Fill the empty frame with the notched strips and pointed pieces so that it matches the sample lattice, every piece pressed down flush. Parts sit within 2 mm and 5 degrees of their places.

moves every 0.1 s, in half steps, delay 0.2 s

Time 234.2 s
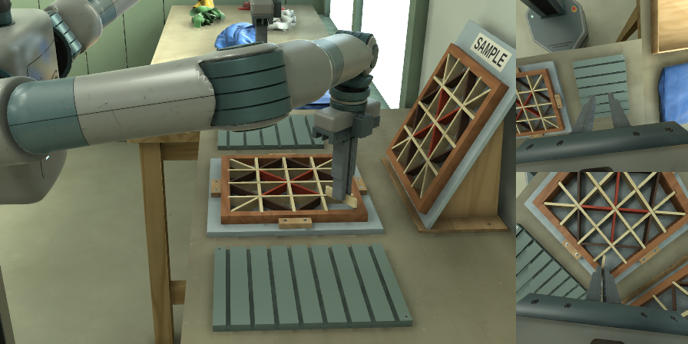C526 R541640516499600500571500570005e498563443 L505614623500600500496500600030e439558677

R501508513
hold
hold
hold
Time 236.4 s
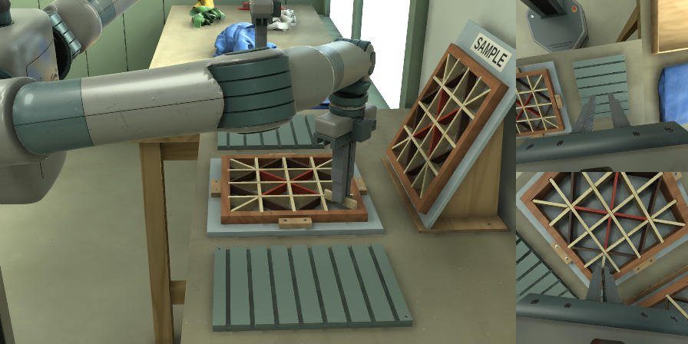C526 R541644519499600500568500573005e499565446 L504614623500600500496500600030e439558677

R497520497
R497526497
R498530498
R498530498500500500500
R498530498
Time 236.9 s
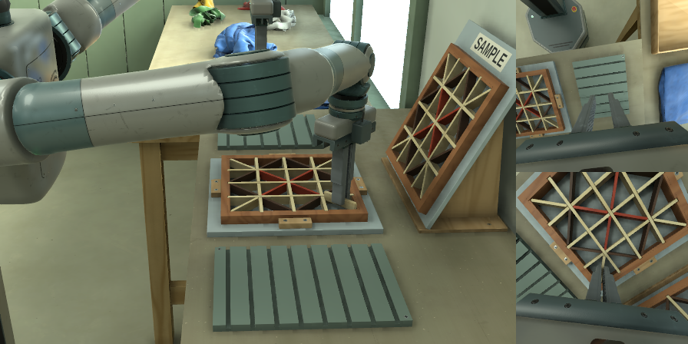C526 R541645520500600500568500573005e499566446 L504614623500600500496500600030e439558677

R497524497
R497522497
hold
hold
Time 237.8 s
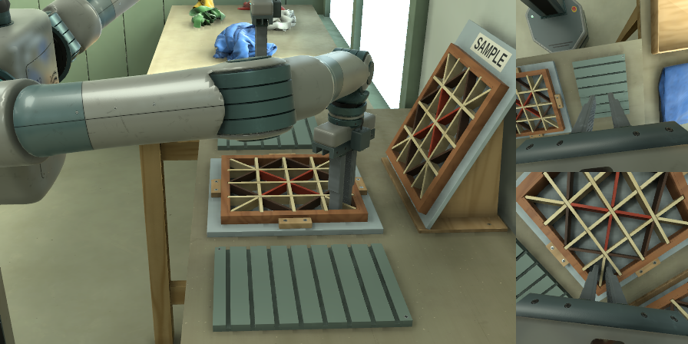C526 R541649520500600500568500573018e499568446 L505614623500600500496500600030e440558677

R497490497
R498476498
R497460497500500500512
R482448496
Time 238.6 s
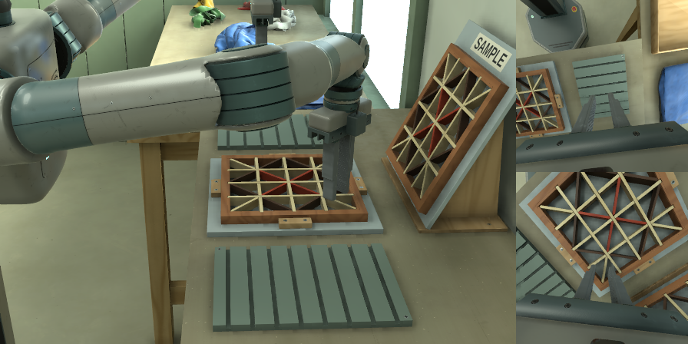C526 R536639519500600501568499573030e497562443 L504614623500600500496500600030e439558677

R376452486
R368454485
R366456484
R366458484
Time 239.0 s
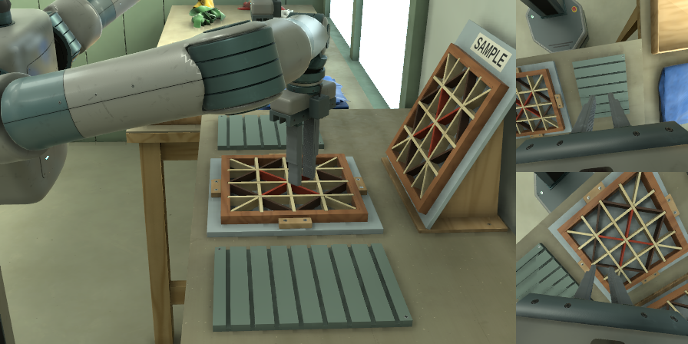C526 R520632517501600500568499573030e494555437 L504614623500600500496500600030e439558677

R368458485e475458476
R374462486e475458482
R384464488e477460491
R402472488e481468494
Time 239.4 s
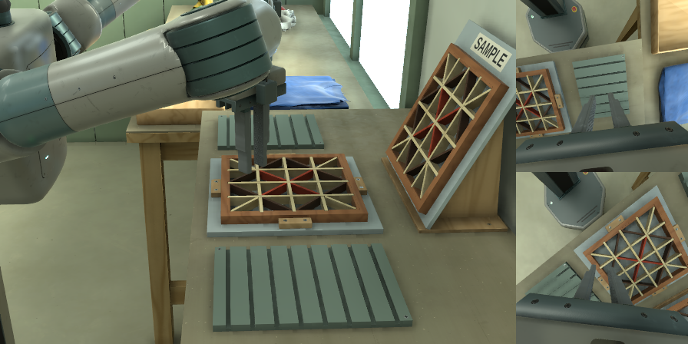C526 R497625515501600501568499573030e489548431 L505614623500600500496500600030e439558677

R424476491
R446484494
R466488496
R480494498
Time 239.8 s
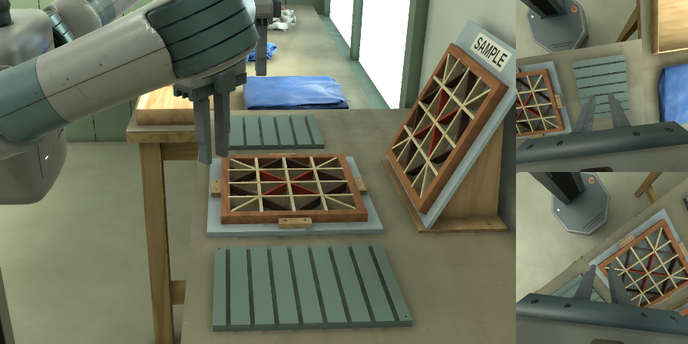C526 R481620513501600500568499573030e485541429 L504614623500600500496500600030e439558677

hold
hold
hold
R498498498
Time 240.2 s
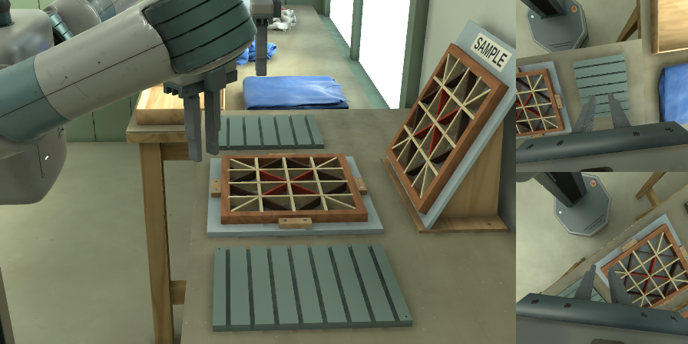C526 R478619513500600500568500573030e485540429 L505614623500600500496500600030e439558677

hold
hold
hold
hold
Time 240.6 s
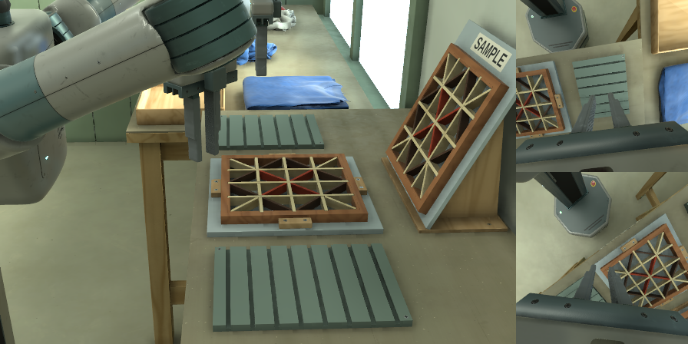C526 R478619513500600500568500573030e485540429 L504614623500600500496500600030e439558677

hold
hold
hold
hold
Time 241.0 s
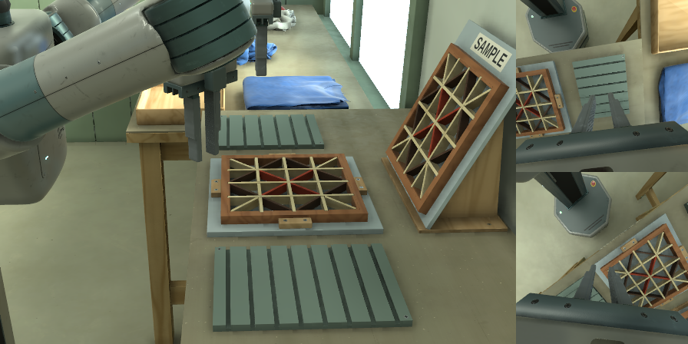C526 R478619513500600500568500573030e485540429 L504614623500600500496500600030e439558677

done
